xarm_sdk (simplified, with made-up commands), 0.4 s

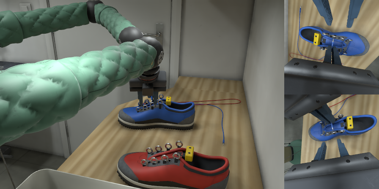R 761 146 129, -5 47 -88, 99 12 0, 36. L 761 228 119, 34 -8 -94, -94 -2 -34, 4. Base. Camera 863 -610 467, -15 91 -38, 99 15 -1
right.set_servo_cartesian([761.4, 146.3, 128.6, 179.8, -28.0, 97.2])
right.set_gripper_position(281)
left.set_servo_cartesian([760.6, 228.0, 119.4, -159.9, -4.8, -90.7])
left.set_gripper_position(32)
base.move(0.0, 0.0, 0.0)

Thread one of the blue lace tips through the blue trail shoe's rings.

right.set_servo_cartesian([762.3, 149.5, 125.7, 179.8, -27.9, 96.7])
right.set_gripper_position(111)
left.set_servo_cartesian([761.0, 228.1, 116.6, -159.9, -5.3, -91.7])
left.set_gripper_position(2)
base.move(0.1, 0.0, 0.0)
